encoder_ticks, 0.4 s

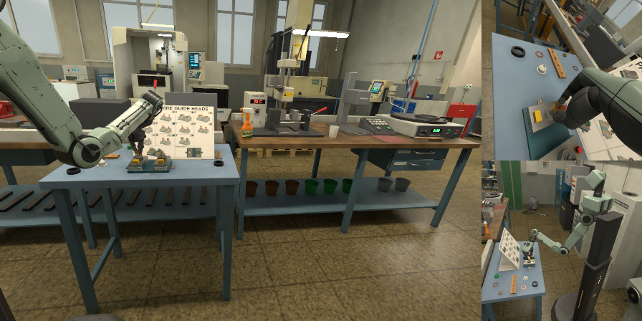R joints -32 17 99 37 -103 -63, 432 366 959, 0 0 -100, -30 95 0, 10, tips 20 36 148, 21 75 150, 8 54 76, -14 52 67. Torso joints 733. Base. Camera 221 -727 1320, 56 74 -37, 81 -58 5
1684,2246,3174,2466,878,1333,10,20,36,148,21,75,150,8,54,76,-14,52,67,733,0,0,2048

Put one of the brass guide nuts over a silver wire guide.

1685,2246,3169,2466,883,1329,0,21,44,146,22,66,147,8,53,77,-14,52,67,733,0,0,2048
